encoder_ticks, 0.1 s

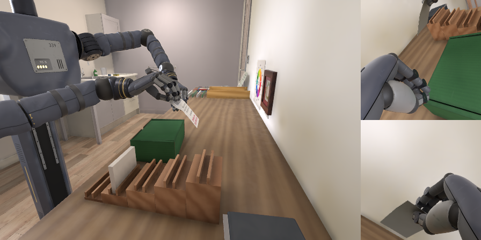R joints 52 21 -73 105 -29 -60 79, 621 44 219, 77 22 -60, 57 16 80, 0, tips 15 42 123, 21 53 125, 4 53 124, -12 51 121, -28 51 110. L joints 118 64 -147 112 -71 4 173, 521 238 132, 12 -28 -95, -81 53 -26, 0, tips 15 -41 124, 21 -51 125, 4 -50 125, -12 -51 122, -27 -53 110. Torso joints 720. Camera 859 -444 327, -40 86 -31, 91 41 -2
2643,2284,1215,3239,1720,1360,2949,0,15,42,123,21,53,125,4,53,124,-12,51,121,-28,51,110,3394,2775,374,3319,1235,2093,4015,0,15,-41,124,21,-51,125,4,-50,125,-12,-51,122,-27,-53,110,720

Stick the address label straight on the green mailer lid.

2593,2238,1175,3277,1647,1282,2949,0,16,50,120,20,47,122,4,49,122,-12,51,121,-28,52,110,3393,2774,373,3318,1228,2094,4015,0,15,-44,123,21,-47,124,4,-48,124,-12,-51,121,-27,-53,110,721
